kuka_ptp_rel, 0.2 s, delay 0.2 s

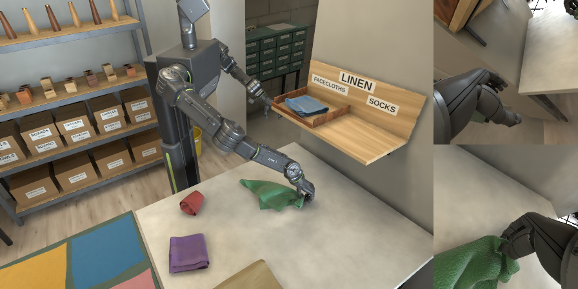R joints 64 18 -111 49 69 -24 32, 611 -129 25, -10 -3 -99, 93 34 -10, 3, tips 12 33 103, 17 48 105, 3 50 104, -10 46 102, -24 48 92. L joints -31 58 -8 135 5 -53 54, 360 281 157, 13 0 -99, -99 1 -13, 60, tips 13 -3 104, 18 -76 105, 3 -75 105, -11 -76 102, -23 -77 91. Torso joints 829. Base. Camera 662 -978 907, -38 72 -58, 90 42 -8

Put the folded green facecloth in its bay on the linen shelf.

R: PTP_REL {A1 0.06, A2 -0.05, A3 0.05, A4 -0.05, A5 0.14, A6 -0.08, A7 -0.16}
R: GRIP(27.5)
R: SET_thumb({thumb_x -0.3, thumb_y -4.2, thumb_z -0.2})
R: SET_index({index_x 0.0, index_y 4.1, index_z -0.4})
R: SET_middle({middle_x -0.1, middle_y 3.6, middle_z -0.2})
R: SET_ring({ring_x 0.0, ring_y 5.7, ring_z 0.0})
R: SET_little({little_x 0.0, little_y 5.8, little_z 0.2})
L: GRIP(59.7)
